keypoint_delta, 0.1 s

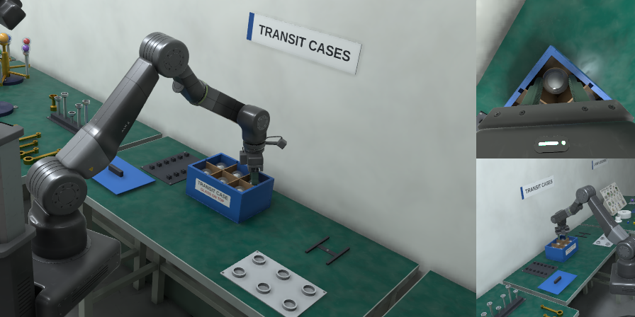R 144 845 1553, 12 99 1, 6 0 -100, 49. Base. Camera 1729, 5 44 90, 99 -11 0

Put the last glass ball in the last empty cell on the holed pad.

R500499499498500516500500486
